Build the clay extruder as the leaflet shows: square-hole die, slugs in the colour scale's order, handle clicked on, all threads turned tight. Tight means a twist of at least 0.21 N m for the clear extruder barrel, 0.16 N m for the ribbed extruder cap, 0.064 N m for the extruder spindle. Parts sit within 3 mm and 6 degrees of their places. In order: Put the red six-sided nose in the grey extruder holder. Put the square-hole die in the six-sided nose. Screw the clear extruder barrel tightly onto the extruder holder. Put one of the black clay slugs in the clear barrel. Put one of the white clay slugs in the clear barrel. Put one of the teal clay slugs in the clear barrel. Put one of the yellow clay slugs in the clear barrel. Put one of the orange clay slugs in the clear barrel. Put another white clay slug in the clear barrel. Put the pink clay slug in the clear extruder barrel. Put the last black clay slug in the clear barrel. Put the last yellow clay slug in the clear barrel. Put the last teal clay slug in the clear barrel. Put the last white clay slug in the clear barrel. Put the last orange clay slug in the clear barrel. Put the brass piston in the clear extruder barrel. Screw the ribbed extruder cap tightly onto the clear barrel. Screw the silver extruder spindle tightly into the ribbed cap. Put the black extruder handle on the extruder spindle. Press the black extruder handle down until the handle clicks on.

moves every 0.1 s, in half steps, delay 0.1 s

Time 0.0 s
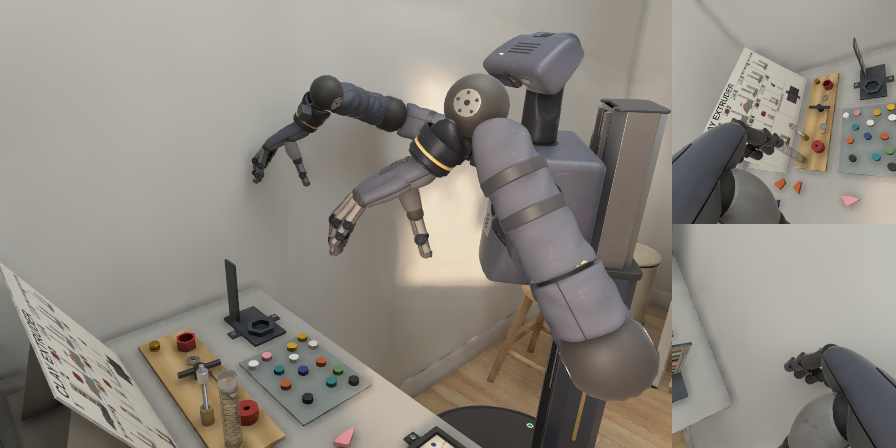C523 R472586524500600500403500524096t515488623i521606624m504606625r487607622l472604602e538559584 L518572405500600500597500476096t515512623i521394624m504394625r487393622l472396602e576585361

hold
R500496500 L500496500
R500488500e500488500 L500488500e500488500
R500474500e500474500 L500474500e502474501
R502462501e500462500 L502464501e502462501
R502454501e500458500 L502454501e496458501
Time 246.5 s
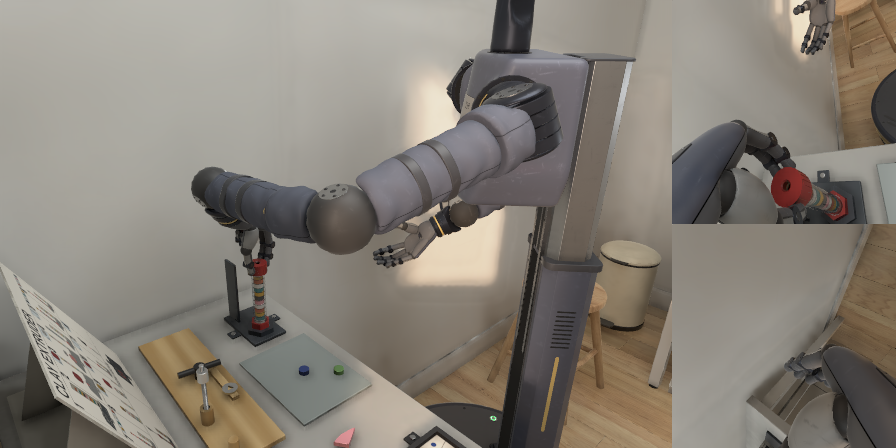C523 R534636553403489478483595527096t515488623i521606624m504606625r487607622l472604602e652582574 L462618481500600500453500412031t515477624i524431625m507432625r490458556l478458551e504563405

L502500501500600500500e457478593
L502500501498586499500
L501500498497548501500
hold
hold
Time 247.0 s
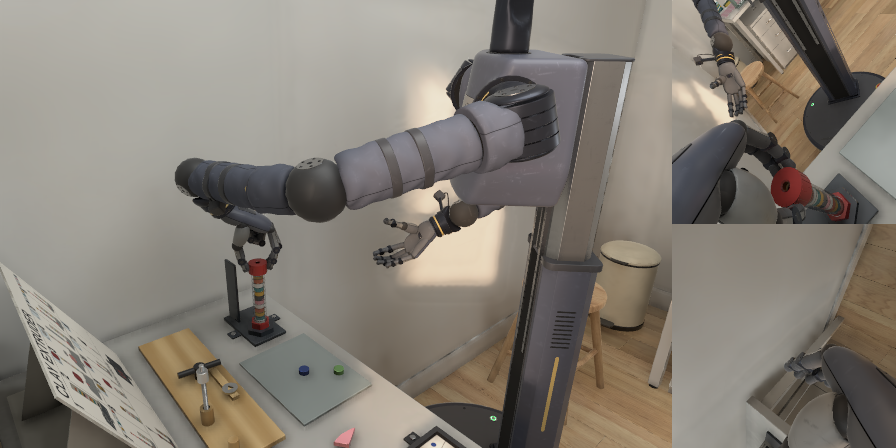C523 R534636554403489478483595527096t515488623i521606624m504606625r487607622l472604602e652582574 L462618481500600500408500461031t515477624i524431625m507432625r490457556l478458551e496559425

L501500498500500500500
hold
L499500502t501488497i499506498m500506498
Lt500495499i500503499m500502499
Lt500501500i500499500m500499500
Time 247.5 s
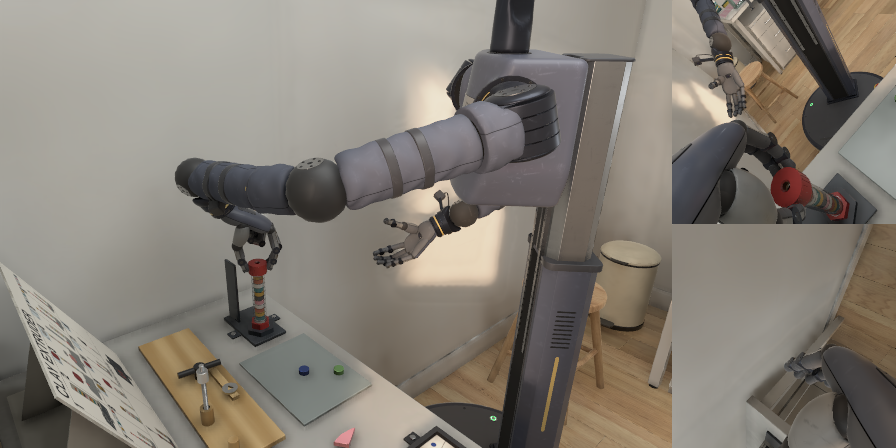C523 R534636554403489478483595527096t515488623i521606624m504606625r487607622l472604602e652582574 L462618481500600500408500461031t515477624i524431625m507432625r490457556l478458551e496559425

Lt500502500i500498500m500498500
L500500500500498500500t500503500i500497500m500497500
L500500500500466500500t500504500i500496500m500496500
L500500500500428500500t500507500i500493500m500491500r500502504l500501503e521508433
L499500497500406500500t500505500m500493500
L501498498502400501500t500502500r500502507l501502506
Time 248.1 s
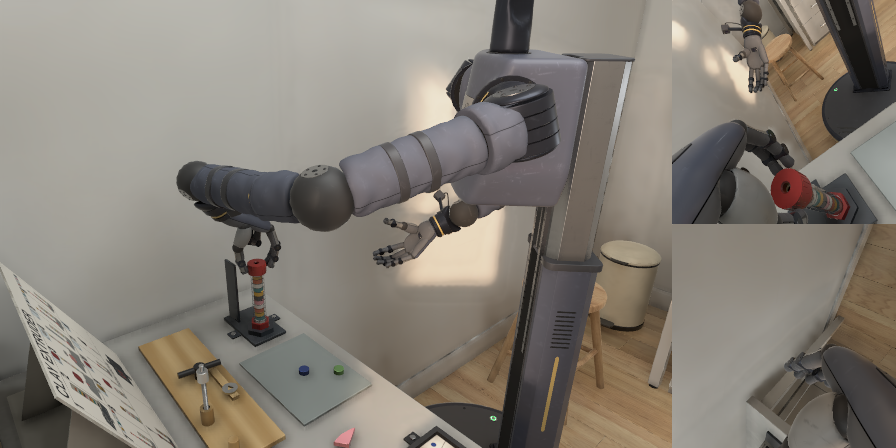C523 R534636554403489478483595527096t515488623i521606624m504606625r487607622l472604602e652582574 L462618481500600499427499432045t515484624i524424625m507424626r490458557l478459552e498560418

L500498500502400501500e543500412
L499498502502400501500r500500503l500500503
L499500502502406501500r500500502l500500502
L500500500502414501500r500500502l500500502
L500498500502420501500r500500502
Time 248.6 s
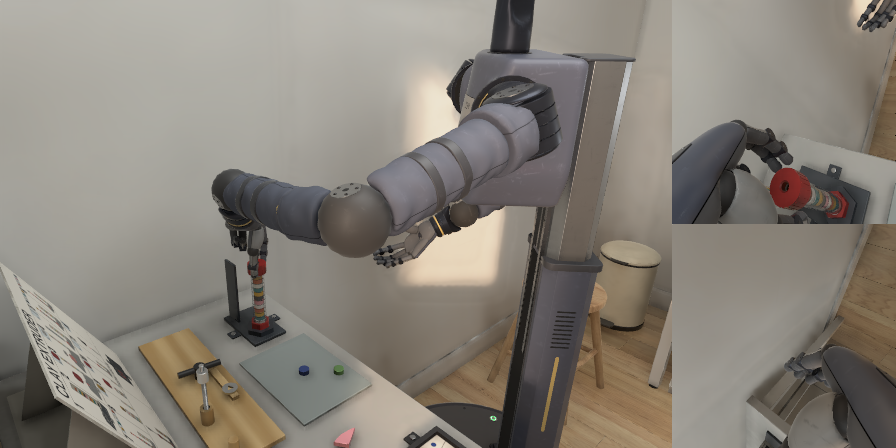C523 R534636553403489478483595527096t515488623i521606624m504606625r487607622l472604602e652582574 L462618481500600499508499400048t515485624i524422625m507422625r490459564l478460558e508560397

L502498501502424501500r500500502e520504476
L501498503502424501500e525542490
L500500500500420500500
L498500499500416500500e509544513
L496500498500410500500
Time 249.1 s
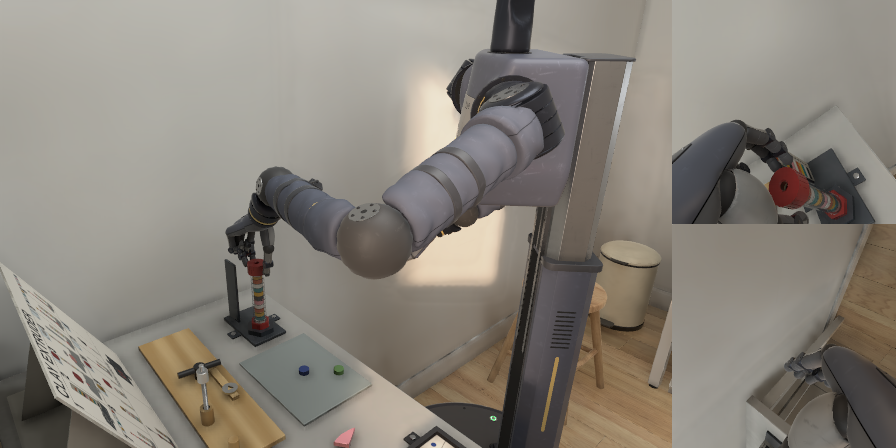C523 R534636553403489478483595527096t515488623i521606624m504606625r487607622l472604602e652582574 L462618481500600500572500431048t515485624i524422625m507422625r490459566l478461559e515565392

L498502499500404500500
L497500501500402500500
L499500502500400500500e472536573
L500500500498418499500
L500500500497458501500
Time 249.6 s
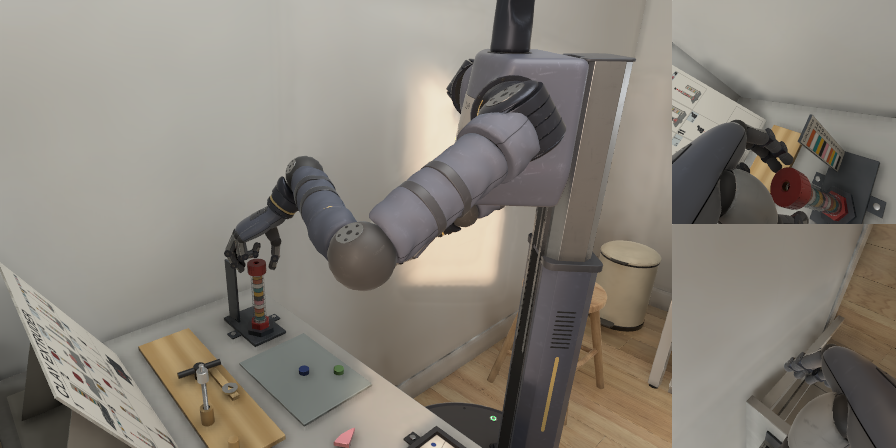C523 R534636553403489478483595527096t515488623i521606624m504606625r487607622l472604602e652582574 L462618481500600501599500511048t515485624i524422625m507422625r490459566l478461559e511576404

hold
L501502498498498499500
L501500498
hold
Lt500495500i500505500m500505500
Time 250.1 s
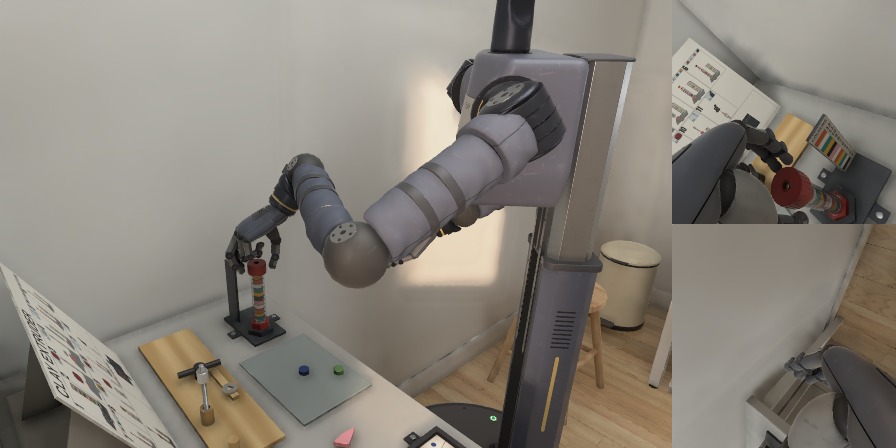C523 R534636553403489478483595527096t515488623i521606624m504606625r487607622l472604602e652582574 L462618481500600500597500522048t515485624i524422625m507422625r490459566l478461559e510578409

hold
Li500505500m500505500
Lt500496500i500505500m500505500
Lt500496500i500505500m500505500
Li500505500m500505500
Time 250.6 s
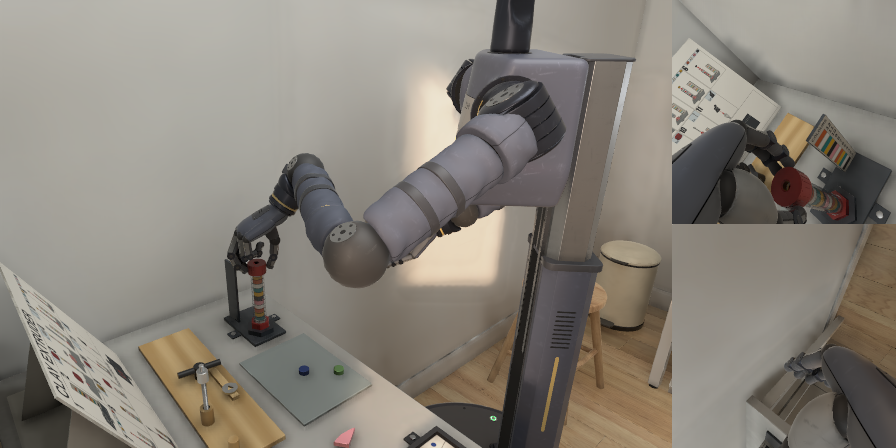C523 R534636553403489478483595527096t515488623i521606624m504606625r487607622l472604602e652582574 L462618481500600500597500522036t515479624i524429625m507428625r490459566l478461559e510578409

Lt500501500i500505500m500506500
Lt501496499i499501500m500502499
Lt501489498i499503499m500503498r500500497l501500498
Lt501483497i499504499m499504498
L500500500500518500500r500500497l501500497
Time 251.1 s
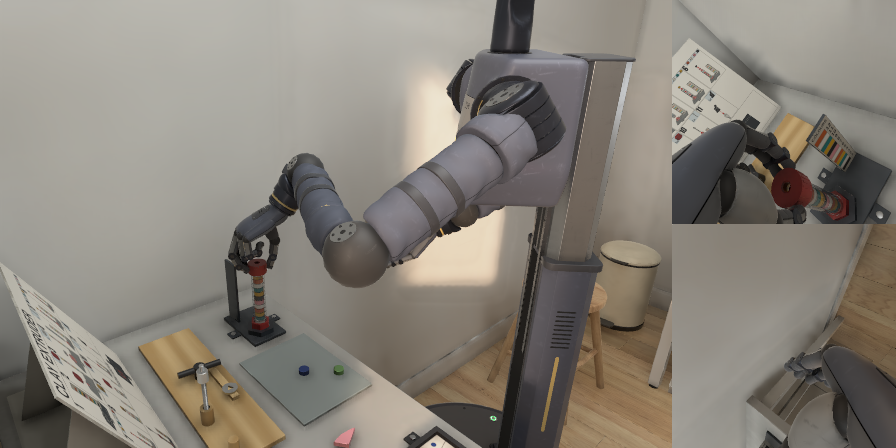C523 R534636553403489478483595527096t515488623i521606624m504606625r487607622l472604602e652582574 L462618481500600500597500522032t515478624i524431625m507431625r490459564l479461558e510578409

L500500500500558500500i499508498m500508498r500500497
L500500500500588500500l500500498
L501500498500596500500r500500497l500500498
L502500501501598498500r500500497l500499498e516452443
L501500503501596498500
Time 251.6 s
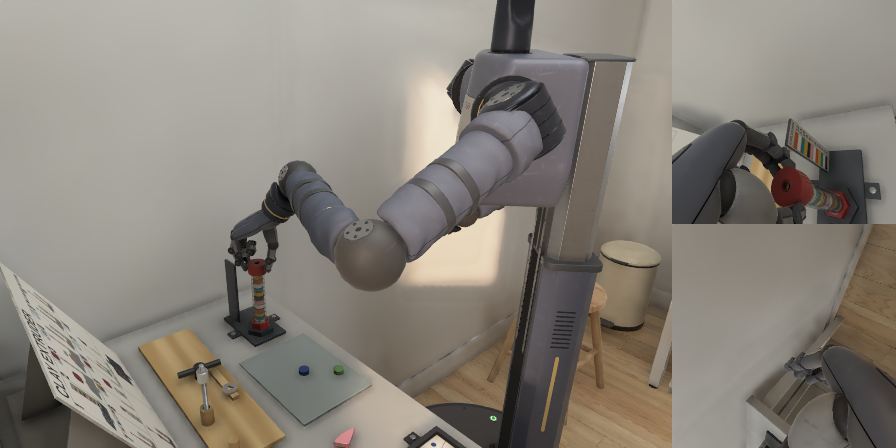C523 R534636553403489478483595527096t515488623i521606624m504606625r487607622l472604602e652582574 L462618481500600499592499460031t515477624i524431625m506431625r490460560l479460555e514572397

L499502502502592501500t500486497r500499497l500499498e499454475
L500500500502586501500
L499500497503580499500
L500502500501580498500r499499499l500499498
L500500500500582500500
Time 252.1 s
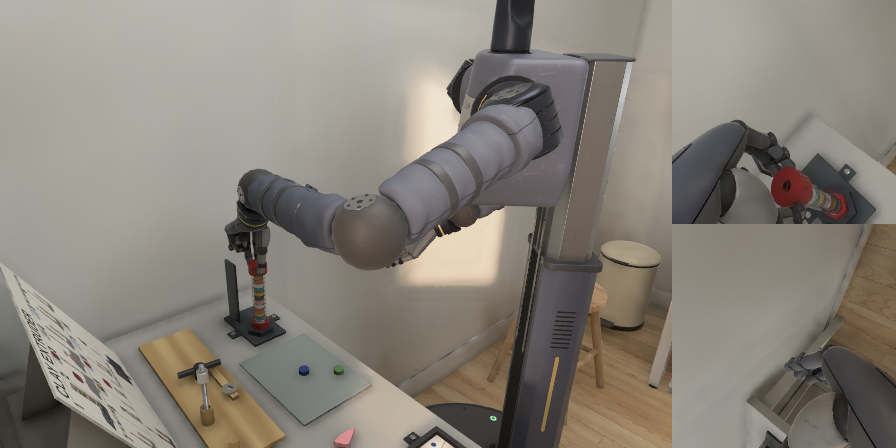C523 R534636553403489478483595527096t515488623i521606624m504606625r487607622l472604602e652582574 L462618481500600500534500406031t515477624i524431625m506431625r490459557l478459552e513562392

L502500501500586500500
L502502501500592500500r500499499
L502502501500596500500
L502500501500598500500
L500502500500600500500e457488588
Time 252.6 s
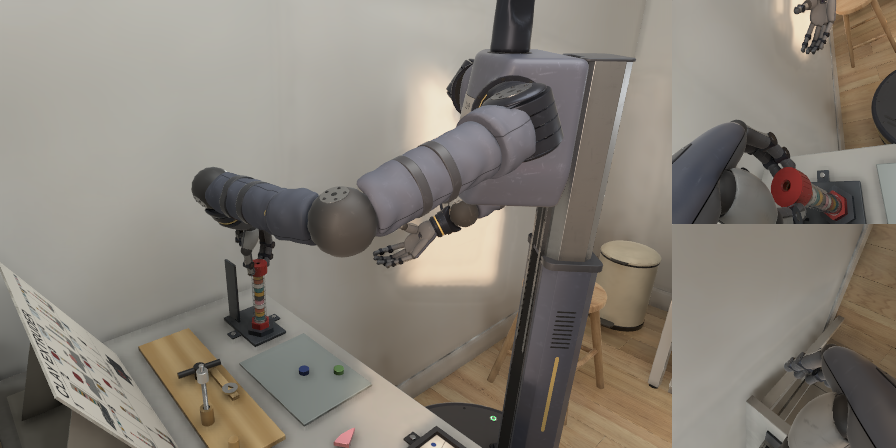C523 R534636553403489478483595527096t515488623i521606624m504606625r487607622l472604602e652582574 L462618481500600500454500411031t515477624i524431625m506432625r490457556l478458551e505564405

L500502500500600500500e458476591
L500500500500580500500
L500500500498542499500
L501500498
hold
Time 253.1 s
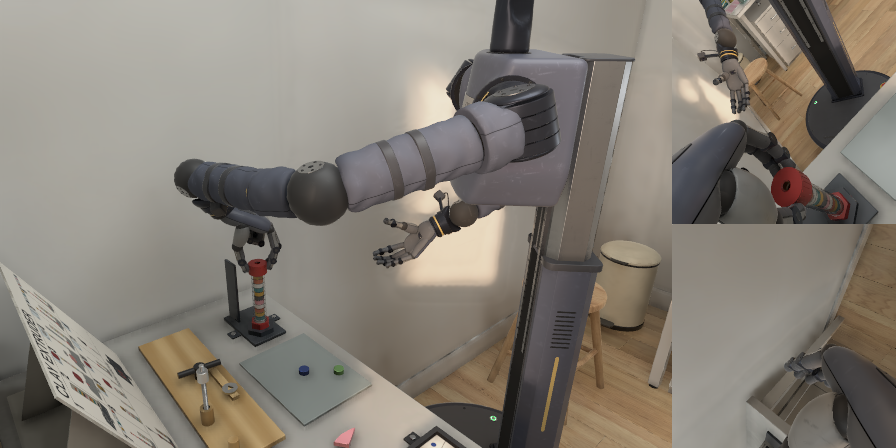C523 R534636554403489478483595527096t515488623i521606624m504606625r487607622l472604602e652582574 L462618481500600500409500458031t515477624i524431625m506431625r490457556l478458551e496560424

hold
hold
Lt499489497i500506499m500506498
Lt500496499i500502499m500502499
Lt500501500i500499500m500499500
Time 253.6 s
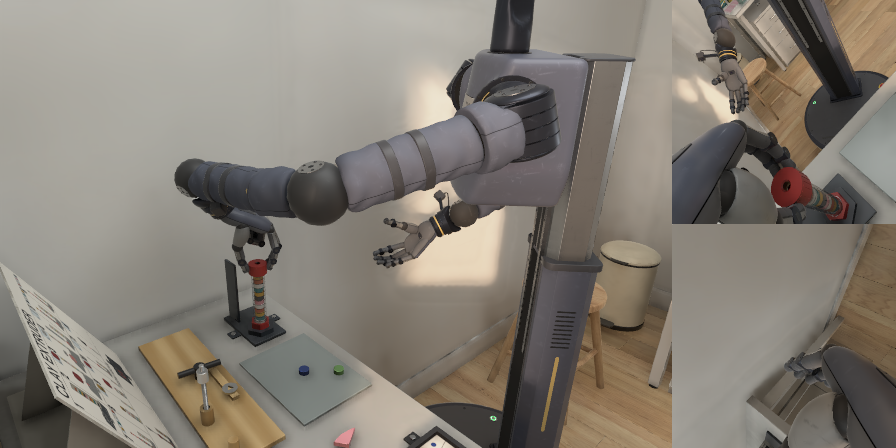C523 R534636553403489478483595527096t515488623i521606624m504606625r487607622l472604602e652582574 L462618481500600500410500457031t515477624i524431625m507431625r490457556l478458551e496560424

L500500500500494500500t500502500i499498500m500498500
L500500500500460500500t500503500i500497500m500497500
L500502500500424500500t500504500i500496500m500496500e527508426
L501500498502406501500t500506500i500493500m500492500r500502503l500501501
L501498498502402501500r500502506l501502505
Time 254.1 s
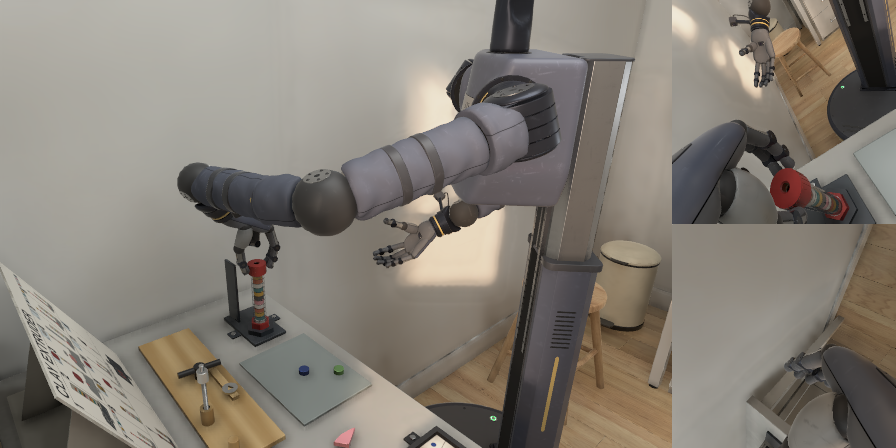C523 R534636554403489478483595527096t515488623i521606624m504606625r487607622l472604602e652582574 L462618481500600499431500427039t515482624i524427625m507427625r490457556l478458551e499561417

L500500500502400501500t500503500i500496500r500501505l500502504e544498413
L497498501502402501500r500500503l501501506
L499498502502408501500r500500502
L500500500502416501500r500500502l501500504
L500500500500420500500t500499500r500500502l500500502
